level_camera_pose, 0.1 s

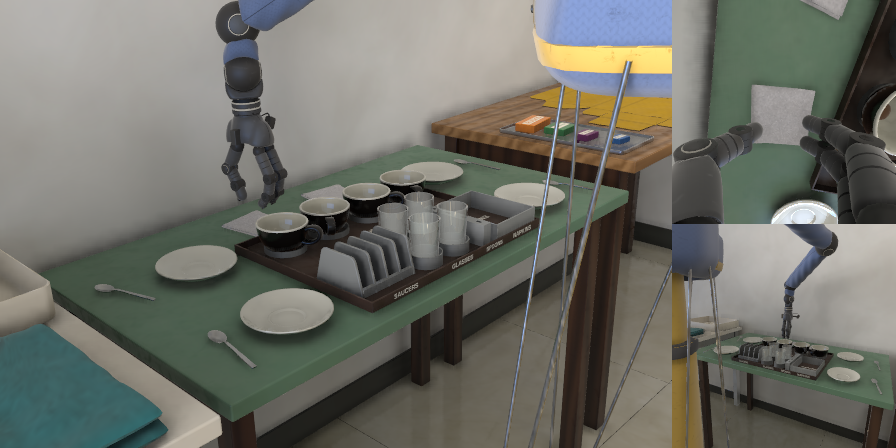R -199 548 1575, 1 100 -1, 81 -2 -58, 50, tips 0 -39 176, 15 33 178, -15 33 178. Base. Camera 618, -2 37 93, 100 5 0
R450637644501600499581498442050t500500500i500500500m500500500 B500500500

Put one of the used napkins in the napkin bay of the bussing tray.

R449643644501600500581499441044t500506499i500497499m500497499
